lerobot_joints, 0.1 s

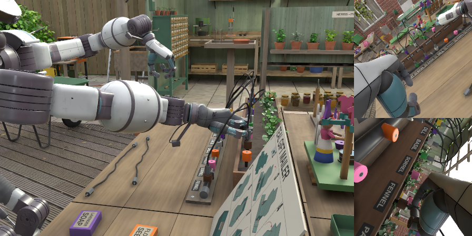R joints 126 24 -106 85 0 -46 19, 1026 4 152, 90 -39 -20, 40 92 0, 0, tips 24 45 133, 27 71 136, 9 56 79. L joints 132 88 -80 121 83 -70 26, 628 441 234, -1 0 -100, -99 16 1, 9, tips 24 -37 133, 26 -80 135, 8 -54 93. Torso joints 289. Base. Camera 1051 -1026 499, -23 93 -28, 97 23 -1
{"right_j1.pos": 126.3, "right_j2.pos": 24.0, "right_j3.pos": -105.6, "right_j4.pos": 85.4, "right_j5.pos": 0.1, "right_j6.pos": -46.2, "right_j7.pos": 19.0, "right_grip.pos": 0, "right_thumb_x.pos": 23.6, "right_thumb_y.pos": 44.7, "right_thumb_z.pos": 132.7, "right_index_x.pos": 27.5, "right_index_y.pos": 71.3, "right_index_z.pos": 136.0, "right_middle_x.pos": 9.0, "right_middle_y.pos": 55.8, "right_middle_z.pos": 79.0, "left_j1.pos": 131.7, "left_j2.pos": 88.4, "left_j3.pos": -80.0, "left_j4.pos": 121.2, "left_j5.pos": 83.4, "left_j6.pos": -70.2, "left_j7.pos": 25.5, "left_grip.pos": 8, "left_thumb_x.pos": 24.2, "left_thumb_y.pos": -37.2, "left_thumb_z.pos": 133.3, "left_index_x.pos": 25.9, "left_index_y.pos": -79.8, "left_index_z.pos": 135.4, "left_middle_x.pos": 8.3, "left_middle_y.pos": -54.3, "left_middle_z.pos": 92.9, "t1.pos": 289.1, "forward.pos": 0.0, "left.pos": 0.0, "turn_left.pos": 0.0}

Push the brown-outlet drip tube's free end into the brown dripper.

{"right_j1.pos": 126.2, "right_j2.pos": 23.9, "right_j3.pos": -105.9, "right_j4.pos": 85.3, "right_j5.pos": -0.1, "right_j6.pos": -46.1, "right_j7.pos": 19.5, "right_grip.pos": 0, "right_thumb_x.pos": 26.6, "right_thumb_y.pos": 60.7, "right_thumb_z.pos": 124.2, "right_index_x.pos": 31.0, "right_index_y.pos": 52.3, "right_index_z.pos": 122.0, "right_middle_x.pos": 9.0, "right_middle_y.pos": 55.9, "right_middle_z.pos": 79.1, "left_j1.pos": 131.7, "left_j2.pos": 88.3, "left_j3.pos": -80.0, "left_j4.pos": 121.0, "left_j5.pos": 83.4, "left_j6.pos": -70.3, "left_j7.pos": 25.5, "left_grip.pos": 8, "left_thumb_x.pos": 24.2, "left_thumb_y.pos": -37.1, "left_thumb_z.pos": 133.3, "left_index_x.pos": 25.8, "left_index_y.pos": -79.9, "left_index_z.pos": 135.4, "left_middle_x.pos": 8.1, "left_middle_y.pos": -54.8, "left_middle_z.pos": 92.7, "t1.pos": 288.7, "forward.pos": 0.0, "left.pos": 0.0, "turn_left.pos": 0.0}
